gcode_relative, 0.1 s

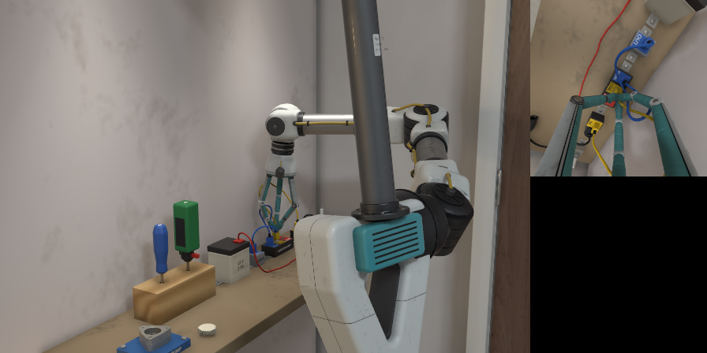R 684 -356 73, 10 3 -99, 95 29 11, 0, tips 0 -5 200, 2 2 199, -6 5 200. Base. Camera -611 755 590, 75 -62 -22, -64 -77 -2

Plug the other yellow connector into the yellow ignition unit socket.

G91 G1 X-0.1 Y-0.4 Z-2.9 A0.0 B0.0 C0.0 S50.2
